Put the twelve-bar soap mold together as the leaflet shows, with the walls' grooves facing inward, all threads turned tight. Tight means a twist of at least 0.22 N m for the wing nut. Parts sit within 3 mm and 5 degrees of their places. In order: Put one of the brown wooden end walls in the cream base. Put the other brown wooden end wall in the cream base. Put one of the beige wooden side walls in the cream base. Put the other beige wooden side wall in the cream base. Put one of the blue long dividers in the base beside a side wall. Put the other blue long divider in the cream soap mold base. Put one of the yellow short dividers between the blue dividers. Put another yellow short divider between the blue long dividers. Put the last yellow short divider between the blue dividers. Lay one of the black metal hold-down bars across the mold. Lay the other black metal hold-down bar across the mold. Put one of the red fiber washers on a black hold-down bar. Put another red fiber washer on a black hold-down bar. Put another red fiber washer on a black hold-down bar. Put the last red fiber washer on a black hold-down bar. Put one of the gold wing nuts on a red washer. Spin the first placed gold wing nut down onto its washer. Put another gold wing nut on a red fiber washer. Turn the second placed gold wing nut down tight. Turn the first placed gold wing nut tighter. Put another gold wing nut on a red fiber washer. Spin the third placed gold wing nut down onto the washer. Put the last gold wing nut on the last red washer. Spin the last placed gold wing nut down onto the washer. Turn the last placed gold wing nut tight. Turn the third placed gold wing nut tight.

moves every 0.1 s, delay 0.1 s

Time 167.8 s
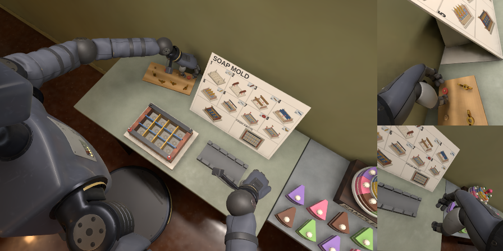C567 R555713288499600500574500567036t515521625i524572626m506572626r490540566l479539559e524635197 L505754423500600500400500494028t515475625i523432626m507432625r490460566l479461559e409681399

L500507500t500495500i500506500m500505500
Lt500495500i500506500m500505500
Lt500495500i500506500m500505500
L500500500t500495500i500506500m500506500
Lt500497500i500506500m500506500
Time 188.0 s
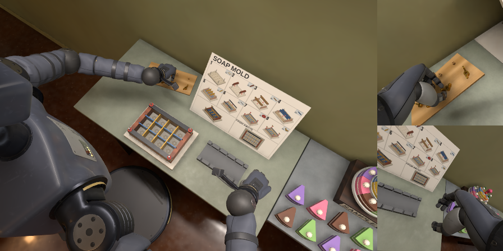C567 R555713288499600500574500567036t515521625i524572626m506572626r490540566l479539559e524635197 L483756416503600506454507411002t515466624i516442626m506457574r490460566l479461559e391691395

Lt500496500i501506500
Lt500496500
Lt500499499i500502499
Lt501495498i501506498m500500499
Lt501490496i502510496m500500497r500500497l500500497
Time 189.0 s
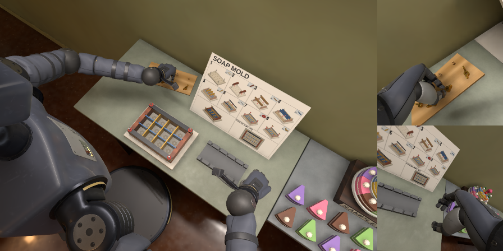C567 R555713288499600500574500567036t515521625i524572626m506572626r490540566l479539559e524635197 L483756416503600506454507411000t515462624i517448625m506456570r490460562l479461556e391691395

L500482490500509500500m500500497r500500497l500500498e493491510
L500479481500518500500e487487513
L501479470500526500500m500500497r500499497l500499498e484485513
L502480462500531500500
L502482457500534500500m500500497l500499498
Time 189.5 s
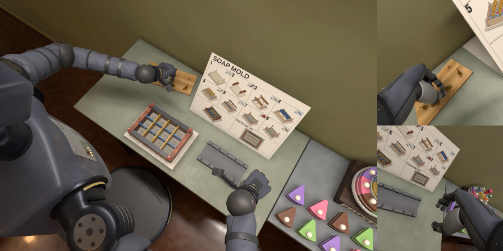C567 R555713288499600500574500567036t515521625i524572626m506572626r490540566l479539559e524635197 L484747408504600506435507424000t515461624i517448626m506456566r491460558l479460553e386686400

L502484454499535500500m500499498r499499499
L502486454499534500500
L502487454500534500500
L503488453500534500500r500499499l500499499e509483511
L503489452499534501500
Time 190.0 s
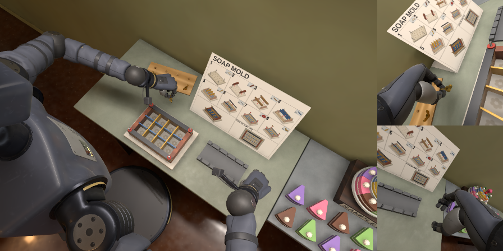C567 R555713288499600500574500567036t515521625i524572626m506572626r490540566l479539559e524635197 L485739384507600503403507477000t515461624i517448626m506455563r490458557l478459551e383679405

L503490452499534501500
L503491452499534500500
L503492452499534500500
L503492452499534500500
L503493452500534500500
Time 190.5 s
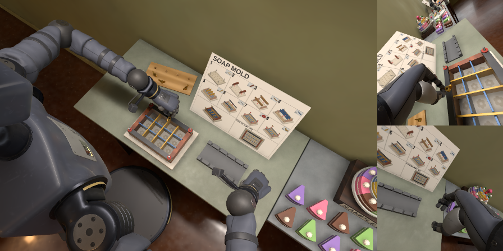C567 R555713288499600500574500567036t515521625i524572626m506572626r490540566l479539559e524635197 L487734358507600498408507538000t515461624i517448626m506455563r490458556l478458550e394670409

L503494452500534501500
L503495453499535501500
L503496455499535500500
L503499457500534500500
L502501461500532500500
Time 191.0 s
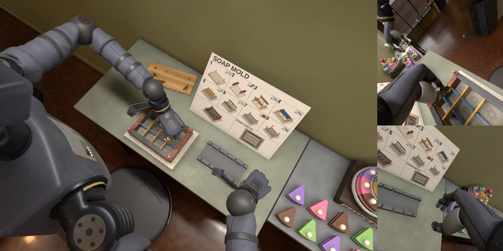C567 R555713288499600500574500567036t515521625i524572626m506572626r490540566l479539559e524635197 L488731331503600494454507589000t515461624i517448626m506455563r490458556l478458550e421665404

L502503469499527500500
L501506478499521500500
L501509488500512500500t503489496r500499500
L500509495
L499506499
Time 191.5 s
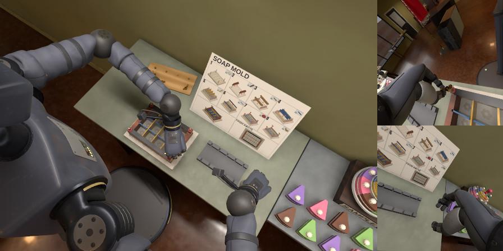C567 R555713288499600500574500567036t515521625i524572626m506572626r490540566l479539559e524635197 L489733318501600493490507599000t515461624i517448626m506455563r490457556l478458550e431669396

hold
hold
L500500500
hold
L501501499
L501503499
